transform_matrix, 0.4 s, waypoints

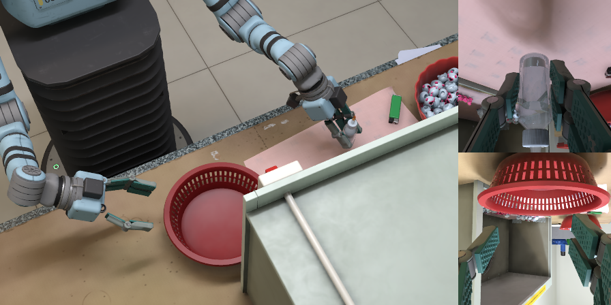R 509 -39 134, 36 81 -46, -91 41 0, 72. L 517 436 83, 44 38 -81, -67 74 -2, 30. Camera 1103 -139 1304, -46 22 -86, 44 90 -1
right matrix: -0.185 -0.913 0.364 0.509 -0.416 0.408 0.813 -0.039 -0.890 -0.001 -0.455 0.134; gripper: 0.072
left matrix: -0.594 -0.672 0.443 0.517 -0.557 0.740 0.377 0.436 -0.581 -0.023 -0.814 0.083; gripper: 0.030

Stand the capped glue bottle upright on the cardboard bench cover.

right matrix: -0.184 -0.913 0.364 0.509 -0.416 0.408 0.813 -0.039 -0.891 -0.001 -0.455 0.134
left matrix: -0.621 -0.642 0.450 0.514 -0.519 0.767 0.378 0.457 -0.588 0.001 -0.809 0.050; gripper: 0.000
